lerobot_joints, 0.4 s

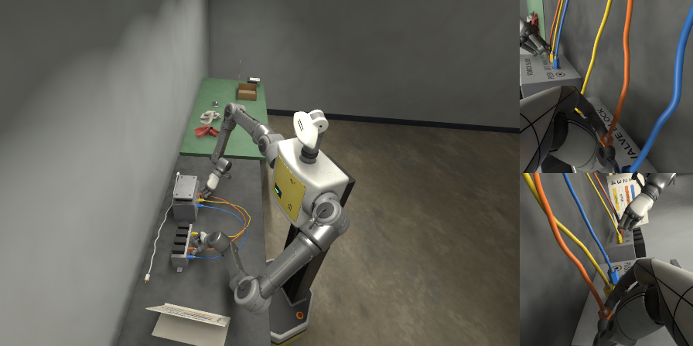R joints 12 90 -82 96 -115 -39 135, 361 -499 913, 64 -19 -74, 43 89 14, 2, tips 18 39 122, 19 66 123, 7 48 68, -11 46 60. L joints 54 20 -100 96 1 -39 -3, 517 -145 913, 74 -10 -66, 36 90 26, 3, tips 18 -39 122, 19 -66 123, 7 -49 67, -11 -47 60. Torso joints 916. Base. Camera 642 624 2108, -39 -65 -65, -90 43 10
{"right_j1.pos": 12.4, "right_j2.pos": 90.4, "right_j3.pos": -81.9, "right_j4.pos": 95.6, "right_j5.pos": -115.2, "right_j6.pos": -39.2, "right_j7.pos": 135.1, "right_grip.pos": 2, "right_thumb_x.pos": 17.8, "right_thumb_y.pos": 38.9, "right_thumb_z.pos": 122.0, "right_index_x.pos": 18.8, "right_index_y.pos": 66.0, "right_index_z.pos": 122.8, "right_middle_x.pos": 6.9, "right_middle_y.pos": 48.4, "right_middle_z.pos": 67.8, "right_ring_x.pos": -11.1, "right_ring_y.pos": 46.4, "right_ring_z.pos": 60.4, "left_j1.pos": 54.3, "left_j2.pos": 19.9, "left_j3.pos": -100.0, "left_j4.pos": 96.5, "left_j5.pos": 1.2, "left_j6.pos": -39.4, "left_j7.pos": -2.5, "left_grip.pos": 2, "left_thumb_x.pos": 17.7, "left_thumb_y.pos": -38.6, "left_thumb_z.pos": 122.3, "left_index_x.pos": 18.7, "left_index_y.pos": -65.6, "left_index_z.pos": 123.0, "left_middle_x.pos": 7.2, "left_middle_y.pos": -49.1, "left_middle_z.pos": 67.2, "left_ring_x.pos": -10.8, "left_ring_y.pos": -46.5, "left_ring_z.pos": 59.8, "t1.pos": 915.7, "forward.pos": 0.0, "left.pos": 0.0, "turn_left.pos": 0.0}

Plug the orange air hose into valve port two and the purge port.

{"right_j1.pos": 12.5, "right_j2.pos": 90.5, "right_j3.pos": -82.0, "right_j4.pos": 95.7, "right_j5.pos": -115.3, "right_j6.pos": -39.0, "right_j7.pos": 135.3, "right_grip.pos": 3, "right_thumb_x.pos": 17.8, "right_thumb_y.pos": 38.4, "right_thumb_z.pos": 122.5, "right_index_x.pos": 18.5, "right_index_y.pos": 66.9, "right_index_z.pos": 122.9, "right_middle_x.pos": 6.9, "right_middle_y.pos": 48.4, "right_middle_z.pos": 67.9, "right_ring_x.pos": -11.1, "right_ring_y.pos": 46.3, "right_ring_z.pos": 60.5, "left_j1.pos": 54.5, "left_j2.pos": 19.8, "left_j3.pos": -100.1, "left_j4.pos": 96.6, "left_j5.pos": 1.5, "left_j6.pos": -39.4, "left_j7.pos": -2.6, "left_grip.pos": 4, "left_thumb_x.pos": 17.7, "left_thumb_y.pos": -37.7, "left_thumb_z.pos": 122.3, "left_index_x.pos": 18.6, "left_index_y.pos": -66.5, "left_index_z.pos": 123.0, "left_middle_x.pos": 7.3, "left_middle_y.pos": -49.1, "left_middle_z.pos": 66.9, "left_ring_x.pos": -10.8, "left_ring_y.pos": -47.2, "left_ring_z.pos": 59.0, "t1.pos": 915.7, "forward.pos": -0.4, "left.pos": 0.3, "turn_left.pos": 0.0}
